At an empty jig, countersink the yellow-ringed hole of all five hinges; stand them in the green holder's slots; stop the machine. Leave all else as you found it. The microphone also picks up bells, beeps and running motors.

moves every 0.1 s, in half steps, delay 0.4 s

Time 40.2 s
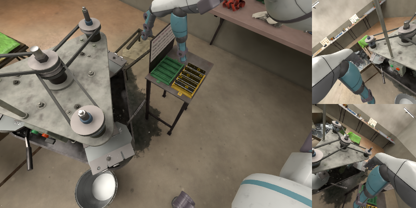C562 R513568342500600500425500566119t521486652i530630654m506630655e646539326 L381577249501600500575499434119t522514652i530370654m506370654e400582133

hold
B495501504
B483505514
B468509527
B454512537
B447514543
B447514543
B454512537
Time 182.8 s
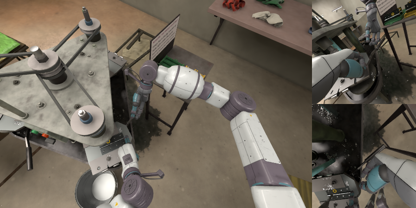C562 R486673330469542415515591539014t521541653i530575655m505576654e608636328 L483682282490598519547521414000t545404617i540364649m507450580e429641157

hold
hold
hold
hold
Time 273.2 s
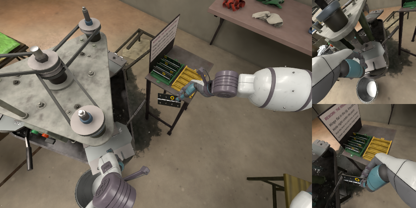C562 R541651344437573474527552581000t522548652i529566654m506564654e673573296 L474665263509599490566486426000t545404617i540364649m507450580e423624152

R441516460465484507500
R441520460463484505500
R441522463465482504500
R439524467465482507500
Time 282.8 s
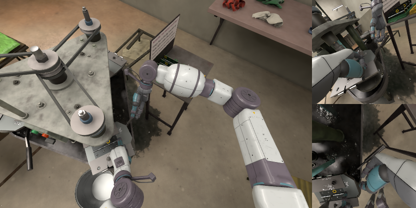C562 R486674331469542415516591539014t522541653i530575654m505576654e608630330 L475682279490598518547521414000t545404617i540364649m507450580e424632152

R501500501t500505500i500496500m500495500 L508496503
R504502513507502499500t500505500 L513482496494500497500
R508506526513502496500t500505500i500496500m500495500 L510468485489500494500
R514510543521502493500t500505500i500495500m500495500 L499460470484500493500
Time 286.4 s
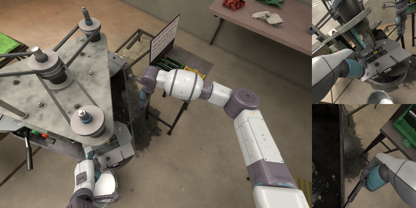C562 R496700360474579444532562572000t521549652i531563653m506559652e609632329 L449671262496600508548509413000t545404617i540364649m507450580e419620126

R500532497 L475502491
R501524496t499502499i501506502e499500501 L486500494
R501522496
R501520496
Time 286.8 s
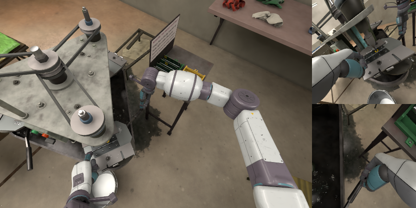C562 R496704360474579444532562572000t521548652i531562653m506559652e609633329 L445671260496600508548509413000t545404617i540364649m507450580e419620123

R501520496
R500522494
R500524494
R500526494
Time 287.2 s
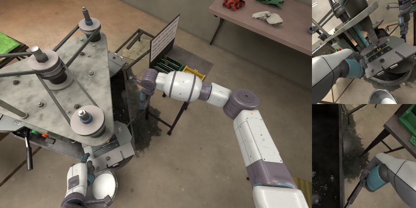C562 R496705360474579444532562572000t521548652i531562652m506558652e609633329 L443671259496600508548509413000t545404617i540364649m507450580e419620122

R500526494
R500526494
Ri501508503
Rt499503499
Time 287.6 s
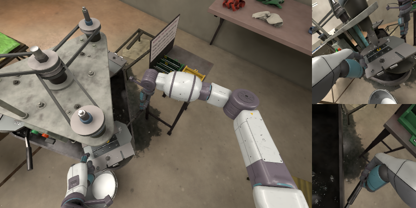C562 R496706360474579444532562572000t520547652i531561652m506557651e609633329 L443671259496600508548509413000t545404617i540364649m507450580e419620122

hold
hold
R499524493t499503499
R500514494i501509503m500507503
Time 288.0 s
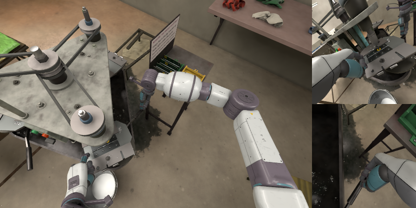C562 R496706360474579444532562572000t520547652i531560652m506557651e608633329 L443671259496600508548509413000t545404617i540364649m507450580e419620122

R501500496t499502499
R501476496
R501452499i500505502
R501436496i500503501
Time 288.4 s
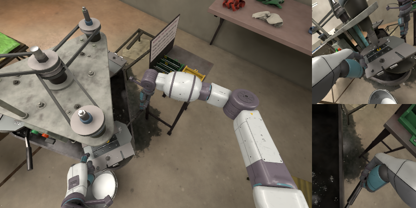C562 R496706360474579444532561572000t520547652i531562653m506557651e608633329 L443671259496600508548509413000t545404617i540364649m507450580e419620122

R499436493i499501500 L497504503
R494436489i499499500e499476504 L494518511504500501500
R493442484i499498500 L491528517506500503500
R494464489i499498500 L494524514506500503500
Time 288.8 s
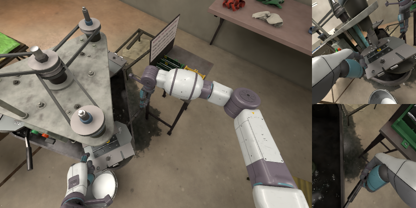C562 R496696360474579444532561572000t521548652i532567654m506559652e609630330 L443671259496600508548509413000t545404617i540364649m507450580e419620122

Rt499501500
R500498500t501509498i499494498m500498500
Rt502516495i499490496m500495498
Rt502518493i499489495m500494497
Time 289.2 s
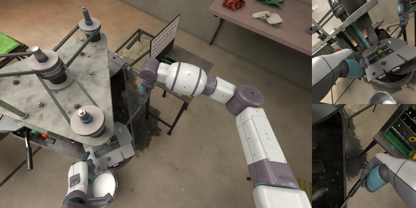C562 R496684358475579444532561572000t520549651i531566654m506563654e609626330 L442675261494599510548512413000t545404617i540364649m507450580e419623122

Rt501510496i500494497m500497498
Rt501502500i500499500m500500499
Rt500498501i500501501m500501501
hold
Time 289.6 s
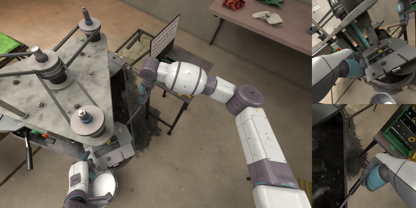C562 R496684358474578443532562572000t520552651i530564654m506562654e609626330 L442675262494599511548513413000t545404617i540364649m507450580e419624122

Rt500499500
hold
Ri500499499
Rt501501500
